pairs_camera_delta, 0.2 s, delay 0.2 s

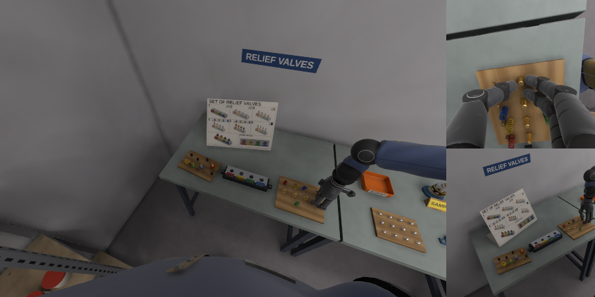R 470 253 816, 1 64 77, -53 65 -54, 14, tips 0 -19 177, 15 18 178, -15 17 178. Base. Camera 831, -1 -64 -77

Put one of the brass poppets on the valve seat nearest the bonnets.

grip=-14 thumb thumb_x=+0 thumb_y=+8 thumb_z=+0 index index_x=+0 index_y=-9 index_z=+0 middle middle_x=+0 middle_y=-9 middle_z=+0 | base forward=+0 left=+0 turn_left=+0.0
